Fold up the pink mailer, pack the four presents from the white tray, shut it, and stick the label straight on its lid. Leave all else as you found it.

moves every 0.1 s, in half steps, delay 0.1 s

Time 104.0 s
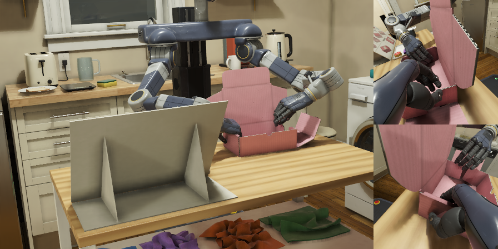C513 R530613660499589546591482537002t520544618i519561624m504560623r487558620l471562609e453577676 L585597677469591528592521533002t517456621i522439624m504440622r488417621l472397603e622575741

R499514503 L577450540476486505500t499510502i500497501m500497502r500507500l500503502
Rt500526486i501476490m500490497l501498499 L590466547477486507500t498513502i499496501m500495502r500507500l500505503
L593476548478486508500t498513502i499495501m500495502r500507500l500506503e522512569
L592484545478484510500m500496502r500507500l501506503e516512566
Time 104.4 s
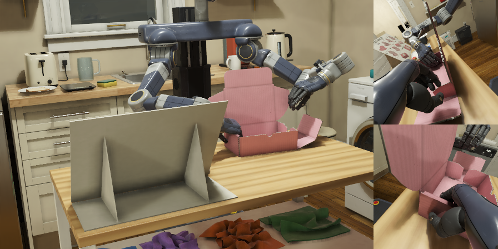C513 R531613660499589546592482536002t521544619i522562625m504560624r487558620l472560609e453577676 L602587684464593508587531538015t516466623i521436625m504436624r488426621l472402606e629576754

L582496542478482515500t499505501r500506500l501506502e505522560
L567512537478480517500l501506502
L554526529479480519500l500506501
L545534524478480521500l500506501
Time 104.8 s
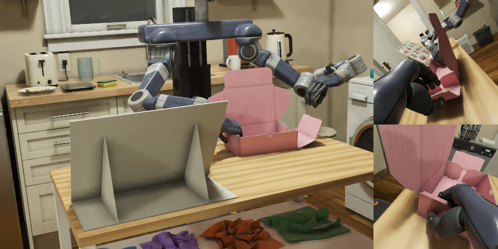C513 R531613660499589546592483535002t522543619i524561625m504559624r488558620l473560608e453577676 L619587692454588486577547543024t515473624i521434625m504434625r488433621l473410609e630581768

Rt499528484 L532530518484482519500l500506500
L514516510493490509500l500506500
Ll500506500
Ll500506500
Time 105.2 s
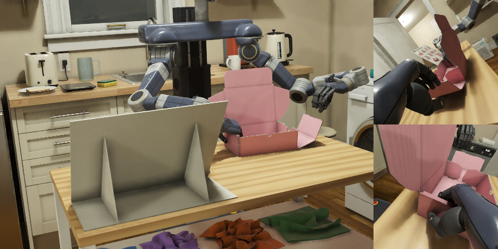C513 R531613660499589546592483535002t522544619i524561625m504559624r488558620l473560608e453577676 L624592695447580473567559545024t515473624i521434625m504433625r488433621l473418609e626588774

Ll500506500
Rt500528484i495475489r501498500 Ll500506500
Ll500506500
L496500500l500506500
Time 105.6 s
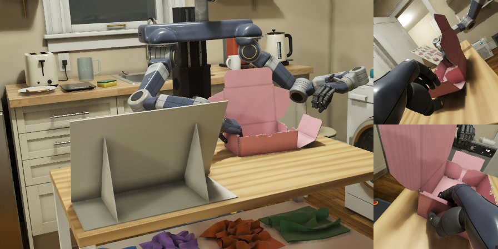C513 R531613660499589546592483535002t522544619i524561625m504559624r488558620l473560608e453577676 L624592695447581473567559545024t515473624i521434625m504433625r488433621l473427609e626588774

hold
hold
hold
L500524478499504503500t500508500i500492500m500492500r500492500l500492500
L502548459497506503500t500511500i500488500m500489500r500489500l500489500
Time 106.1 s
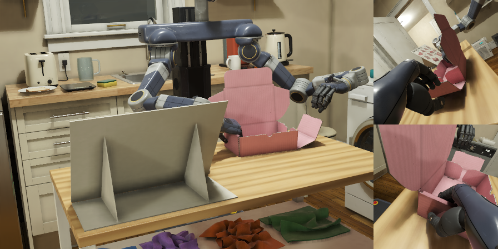C513 R531613660499589546592483535002t522544619i524561625m504559624r488558621l473560608e453577676 L624592695448581473567559545024t515473624i521434625m504433625r488433621l472431609e625588774

Ri496474488r500497499 L498554454497506503500
L492550460499506503500
L483544472501504502500e496496474
Ri500477490 L472536483501502502500e492506490
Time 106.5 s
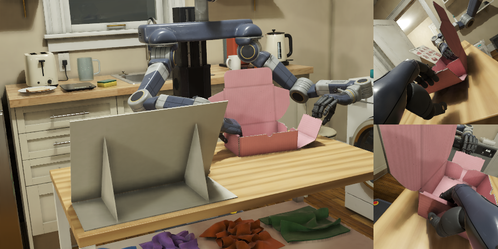C513 R531613660499588547592482535001t521544619i519561625m504559624r488557621l473560608e453577676 L623602686444579474567562541046t515483624i521422625m504423625r488422621l472420609e625586765

L456516486499502503500
Ri502479491 L447498484498504505500
Rt501527485i504477490 L455484487498508507500
L466478489498510507500
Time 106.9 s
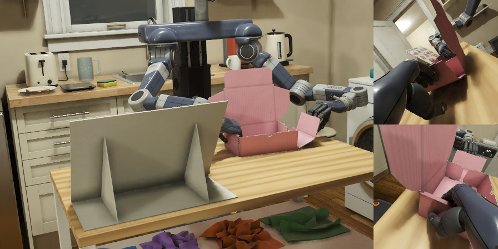C513 R531613660499588547592482536001t520544619i517561625m504559624r488557621l472560608e453577676 L614606682440576476566564539046t515484624i521422625m504423625r488422621l472420609e622589763

L473476491500512506500
L471476492502514506500m500499500
L464478490503514503500
L455480487503516503500i500499501
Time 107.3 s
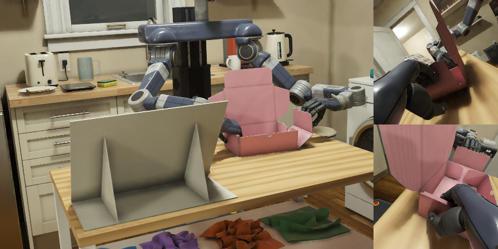C513 R531613660499588547592482536001t521544620i518561625m504559624r488557621l472560608e453577676 L608602680435574481567567533046t515484624i521423625m504423625r488422621l472420609e622588759

L449480485503518503500
L449480485505518502500e498484467
L449492485506518500500e496484467
L448504486506516498500e492488467
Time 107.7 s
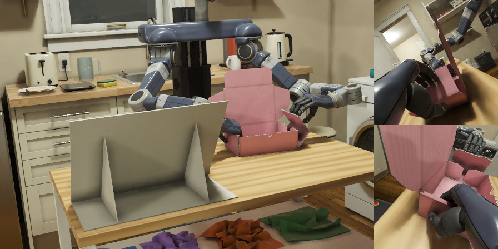C513 R531613660499588547592482536001t521544620i518561625m504559624r488557621l472560608e453577676 L598597677432573492569567526046t515484624i521422626m504423625r488422621l472420609e621586753

L447508484506516498500e487492466
L448510486507516495500e487490466
L458510490511512485500
L469508492516508475500
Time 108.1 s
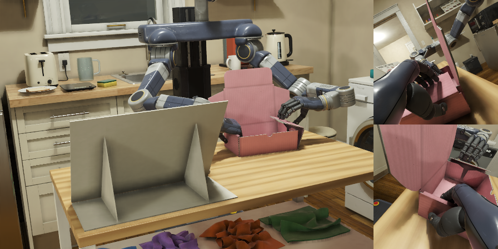C513 R531613660499588547592482535001t521544620i518561625m504559624r488557621l472560608e453577676 L587598674433574504573565521048t515485624i521422626m504421625r488422621l472420609e619584746

L474508495517506472500
L477508496517504472500m500502500
L482508496517504472500
L488510496517504470500
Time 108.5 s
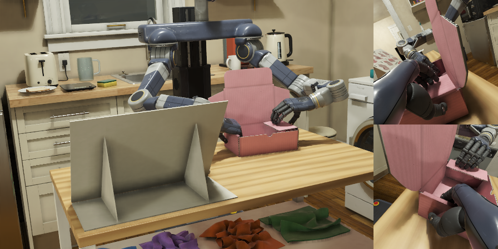C513 R531613660499588547592482536001t521544620i518561625m504559624r488557621l472560608e453577676 L582600673450585517586546524048t515485624i521422626m504422625r488421621l472420609e619579741

L490512497517504470500t500499500
L492512496517502470500
L492518496517502470500
L492524496517502470500t500498500
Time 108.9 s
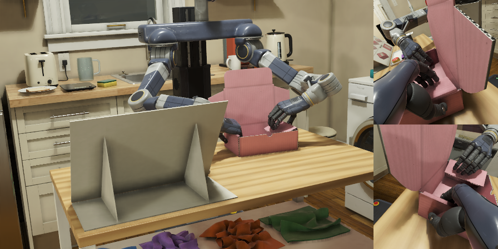C513 R531613660499588547592482536001t521544620i518561625m504559624r488557621l472560608e453577676 L581603673472591531595520526047t515485624i521422626m504423625r488421621l472420609e618573735

L495526498510500481500e494486485
L498524501504500492500r499501501
hold
L498506501m500499500
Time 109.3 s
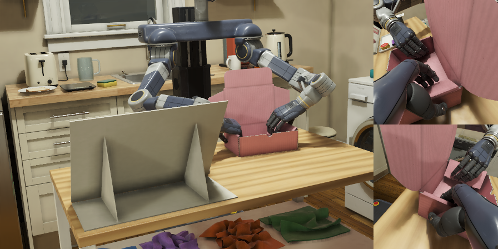C513 R531613660499588547592482536001t521544620i518561625m504559624r488557621l472560608e453577676 L581608673483591538596507526047t515485624i521422626m504423625r488422621l472420609e618571733

hold
hold
L511506507499500503500t500499500i500505500m500504500l500505500
L522510513500500504500i500506500m500505500
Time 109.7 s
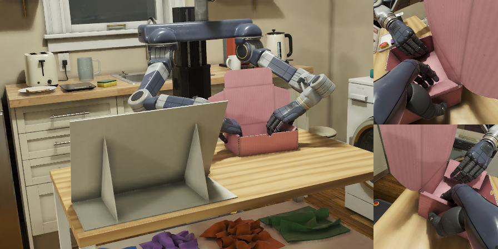C513 R531613660499588547592482536001t521544620i518561625m504559624r488557621l472560608e453577676 L580609673483591538596507526047t515485624i521422626m504422625r487422622l472420609e617571733

L527512515500500504500i500507500m500505500r500501499l500505500
L526510514500500504500t500501500i500507500m500500499l500505500
L518506508t500492499i500506499m500503499r501502499l500505500
L511502507500500500500t502474494i500516496m500509498r501503500l501502500
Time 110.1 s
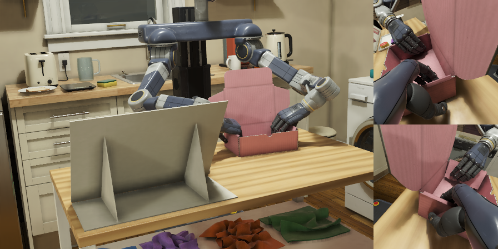C513 R531613660499588547592482536001t521544620i518561625m504559624r488558621l472560608e453577676 L585611675480591537596511526044t515484624i521426626m504423626r487422622l472425609e619573735

Lt504460486i500525492m500513497r501505499l501503500
L508502504t504463484i499527491m501514496r500506499l501503500
L508506505501500508500t503474487i499528490m501516495r500506499
L506510504501500515500t502478490i499528490m501514496l500502500
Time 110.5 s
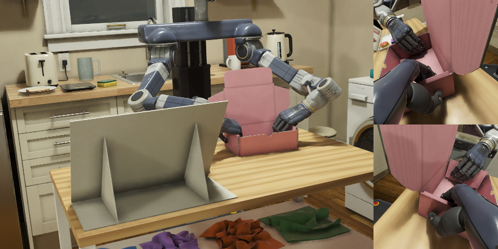C513 R531613660499588547592482536001t521544620i518561625m504560624r488558621l472560608e453577676 L586611675480591537596511526014t518459619i521431625m504429625r488427621l473428609e619573736

L503510503504500511500i500528490m500513496r500504500l500502500
L503512501508500505500t502478490i500528490m500512497r500503500l500503500
L503518503510500505500t502477488i500528489m500512496r500503500
L501522504512498504500r500503500l500502500
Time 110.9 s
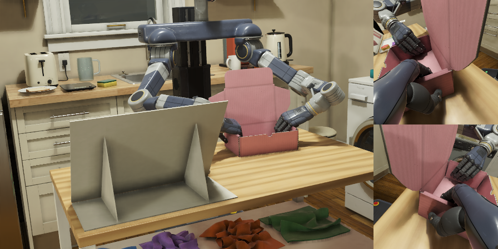C513 R531613660499588547592482536001t521544620i518561625m504560624r488558621l472560608e453577676 L586612676474589538595517525007t518457619i519436625m504435624r488432620l473430609e618574735

L500526504514498503500
L500530506517498504500t501477488i496522490m501507497r500503500l500502500
L499536509521498505500
L500538511525496503500t501477488r500503500l500503500
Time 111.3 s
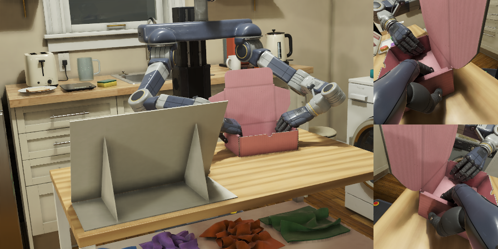C513 R531613660499588547592482535001t521544620i518561625m504560624r488558621l472560608e454577676 L587613675474589537596519523002t520456618i527439625m504440623r488436620l473432609e617573733

L500540511
Li492521491r500503500
Lr500503499l499502500
hold
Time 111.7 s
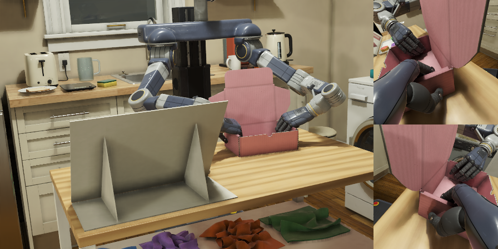C513 R531613660499588547592482535001t521544620i518561625m504560624r488558621l472560608e454577676 L587613675474589537596519523002t521456618i526439625m504440623r488438620l473434609e617573733

L497540510525496503500i498522490r500503500l500502500
hold
L497540510i498523490l501503500
L500544513527494503500r500503499
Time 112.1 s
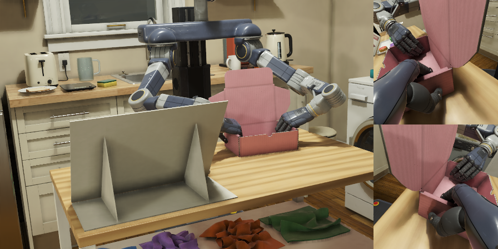C513 R531613660499588547592482535001t521544620i518561625m504560624r488558621l472560608e454577676 L587613675474589538596519522002t520456618i524439625m504440623r488440621l472435609e616573732

L500548513529496504500
L500548513
Lr501504499l500502499
hold
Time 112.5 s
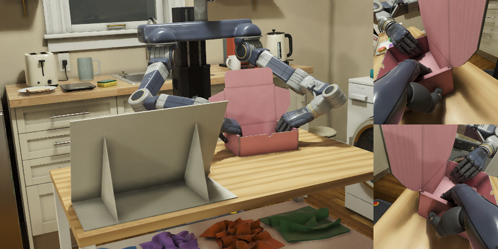C513 R531613660499588547592482535001t520544620i518561625m504560624r488558621l472560608e454577676 L587613676474588539596520521002t520455618i521438625m504439624r487441621l472437609e616572731

hold
R497510503503508501500 L499536509522490500500
R499506503500512500500 L496524508515490499500
R501502504498514501500 L495512504507490497500e507508514
R502498506497512499500 L493502505502488499500
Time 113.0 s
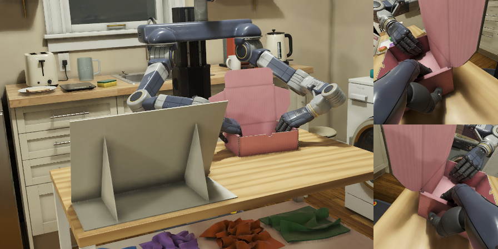C513 R531613660501589546593482533002t520544620i518561625m504560624r488558621l472560608e452578677 L587613676475589538596518521002t520455618i521438625m504439624r488440621l472438608e617573733

R501496504497506499500 L488496513500484500500
R499494503497496499500 L481494522498480501500
R496494501499488498500t501528483i501479491r500495498 L477496530499478503500
R496496501501486497500 L476498533499478503500
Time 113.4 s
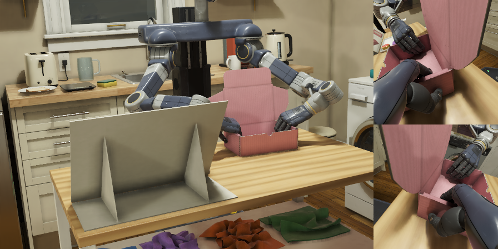C513 R531612660501590543593484532002t520543620i518560625m504560624r488559621l472560608e450578678 L585613678474590535595516528002t519457619i521439625m504439624r488440621l472438608e620577740

L482498520499484503500t502476486i499521490m500506497
Rt503529482m501491496
R503500501
hold
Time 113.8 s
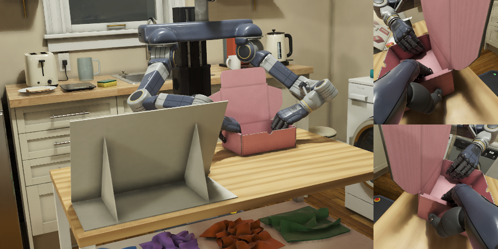C513 R530612660498590544590483539002t519542620i516560625m504559624r487559621l472560608e452576676 L583612682471590532592516537002t519457619i522440625m504439624r488440621l472438608e621582748

Rt502523488i504483493m500494497r501496499 Lt501481491i498516494m500504498r500503499
Rt501508497i502495499m500498499r500499500 Lt500493497i499505498m500501499r500501500
Rt500499500i499501500m500501500r500501500l500501500 Lt500501500i500499500m500499500r500499500l500499500
Rt499498500i498502500m500502500r500502500l500502500 Lt500502500i500498500m500498500r500498500l500498500
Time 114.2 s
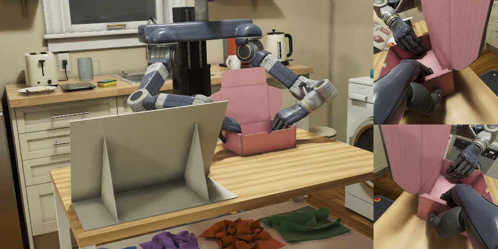C513 R530612660498590544591483539003t520542621i519560625m504560625r488559622l472560608e453576676 L583612682471590532592516537003t519458619i523439625m504439624r488440621l472438608e621582748

R501500502499502498500t499498500i499504500m500504500r500504500l499504500 Lt500502500i500497500m500496500r500496500l500496500
Rt500498500i498504500m500505500r500505500l500505500 Lt500501500i500497500m500496500r500496500l500496500
Rt498492501i501504500m500505500r500507500l500507501 Lt499502501i500496500m500498501r500495500l500495500
Rt496489503i501503500 Lt499502501r500497500l500497500
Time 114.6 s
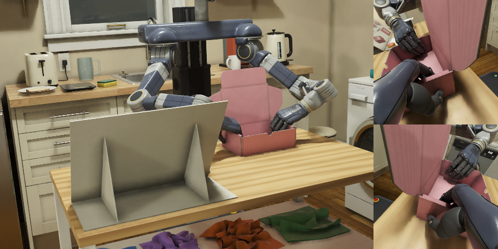C513 R530612660498590543591483538011t519537621i516564625m504563625r487562622l472564608e452577676 L582612682470590531591517538011t519462619i523436625m504436624r488437621l472435608e621582748

Rt496490503i503502500m500502501 Lm500501500
Rt498495502i503501501l500502500
R499494503i503501500 L501494502t499502501m500499500r500499500
R501468497499500496500 L501468497496498501500t498506503i499500500l500499501
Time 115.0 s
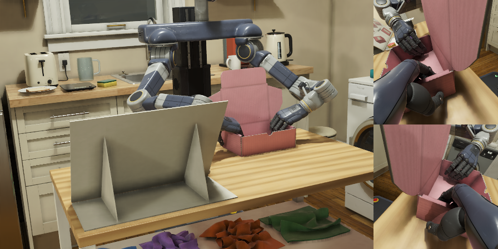C513 R530612660499590543591483538026t515526624i519567625m504567625r487568622l472569609e452577676 L582612681470590531591517538014t518464620i523433625m504436624r488434621l472432608e621582748

R504440492495502493500e495474487 L504440492492498501500t498507503m500498501r500499500e514476493
R502428489493502494500 L505428492491498499500t498506502i499499500m500498501
R498426488492502495500 L510426492489498500500t498504501
R484428480487502494500 L525428497486498497500t499503501
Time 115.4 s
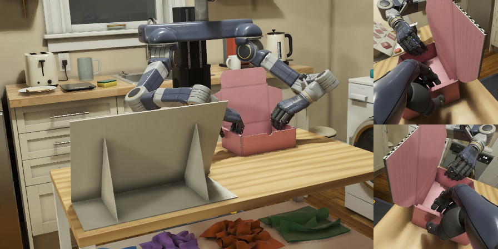C513 R531602658502591541590481538026t515526624i521567625m504567625r487568622l472570609e451573674 L583602680469591527590519538022t516470623i522433625m504434625r488433621l472431609e624578747

R469430473483504494500 L539430502484498491500l500499500
R459432471478504493500e467462497 L550432507481496488500e531464514
R457440471477504496500 L553438510481496488500
R472464483486502497500 L535464508488496492500
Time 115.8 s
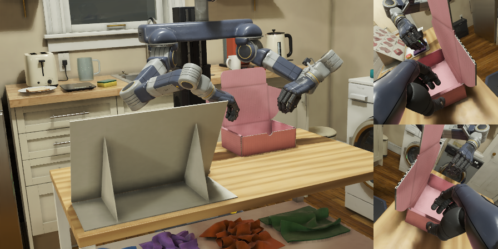C513 R526586652508595529591481538026t515526624i521567625m504567625r487568622l472570609e445566673 L591586679474595515591519538026t515473624i521432625m504433625r488433621l472430609e629572749

R490488495
R499500498500500500500 L500500500
R500500500
hold
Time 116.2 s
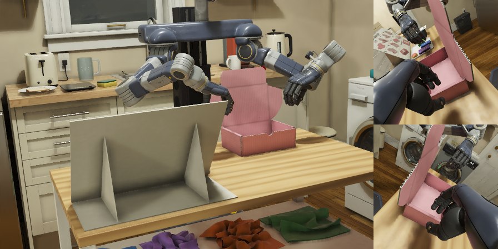C513 R522582649509597523591482538026t515526624i521567625m504567625r487568622l472570609e443563673 L596582680477597509591517539026t515473624i521432625m504433625r488433621l472430609e631570751

hold
L500498504
R499498503
L500500504
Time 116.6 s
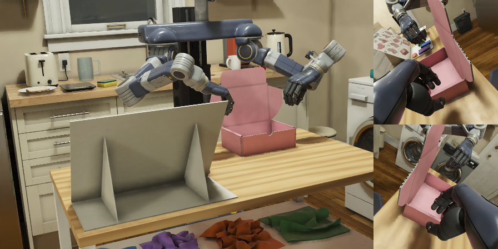C513 R522582649509597523591482538026t515526624i521567625m504567625r487568622l472570609e443563673 L596582680477597509591517538026t515473624i521432625m504433625r488433621l472430609e631570751

hold
hold
hold
R480506499499502503500 L517492540497490499500
R464512494500506504500 L537486580495478498500
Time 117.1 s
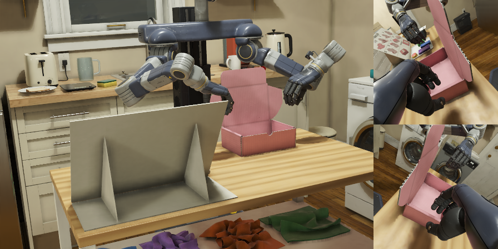C513 R522582649509597523591482538026t515526624i521567625m504567625r487568622l472570609e443563673 L596582680477597509591517538026t515473624i521432625m504433625r488433621l472430609e631570751

R458512497500508506500 L545484596493472498500
R457512495498506507500 L544484595493474498500e506528602
R458514490498506507500 L543486593495474498500e507508610
R458516490500506506500 L543486591496474500500e498506610
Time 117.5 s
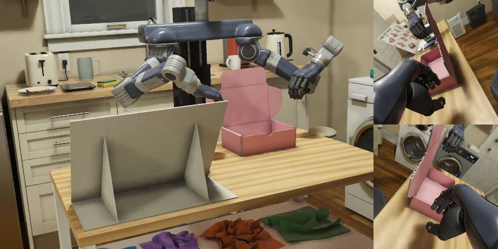C513 R513584648506597522593487534026t515526624i521567625m504567625r487568622l472570609e438564676 L604579698478598500582518554026t515473624i521432625m504433625r488433621l472430609e633577772

R457516493500506506500 L543484593496474500500e491504608
R457514493500508504500 L541484593495474498500e482502607
R459512492500508504500 L541486593495474498500e472506596
R459514492498506507500 L541486592496474500500e462514581
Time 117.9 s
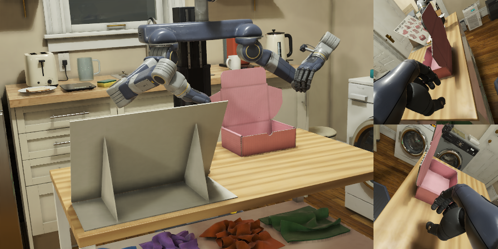C513 R504588645503598521595490529026t515526624i521567625m504567625r487568622l472570609e433565679 L614576718480598491570520568026t515473624i521432625m504433625r488433621l472430609e631578796

R459516492498506507500 L543486591496474500500e458516571
R456514491500506506500 L543484591495474498500
R457514493500506506500e481494511 L541484593495474498500
R459514492498506507500 L541486593495474498500
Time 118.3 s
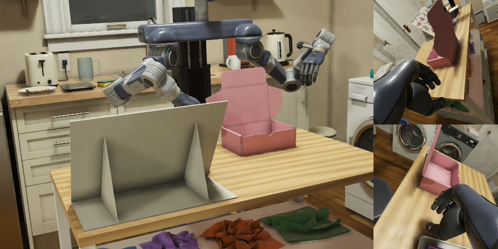C513 R495591643500598521597495524026t515526624i521567625m504567625r487568622l472570609e429565682 L623573738484597483555523580026t515473624i521432625m504433625r488433621l472430609e621581813

R459512492498506505500 L541486593495474498500
R461512493500506504500 L539486586495476498500e471518513
R474508495 L524492553497484499500e487516494
L508498516
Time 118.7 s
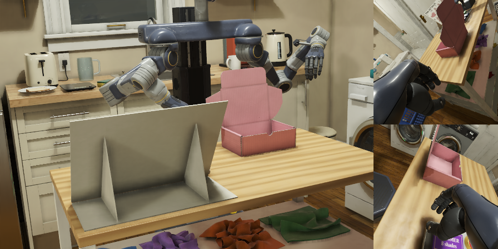C513 R486594641497598520598499520026t515526624i521567625m504567625r487568622l472570609e425565685 L632569757490596476539526588026t515473624i521432625m504433625r488433621l472430609e612585821

hold
hold
hold
hold
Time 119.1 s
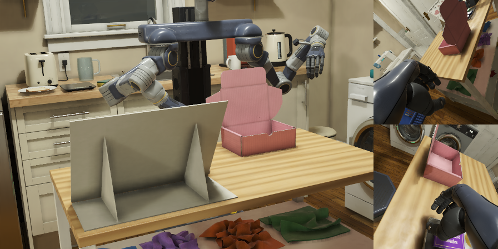C513 R485595641496598521598500520026t515526624i521567625m504567625r487568622l472570609e425565685 L634569759490597476536526589026t515473624i521432625m504433625r488433621l472430609e612586820

B502496501
B506486505
B512472509
R492504496500500500500 B518459513
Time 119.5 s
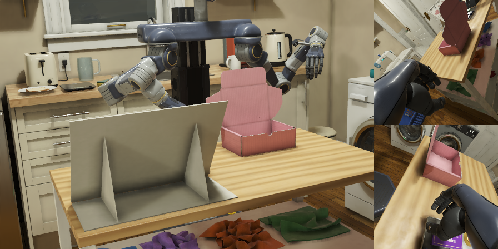C513 R484594636496598520598500521026t515526624i521567625m504567625r487568622l472570609e422565679 L630570757490596475535527590026t515473624i521432625m504433625r488433621l472430609e607585817

B521452515
B521452515
B519457513
B514467511
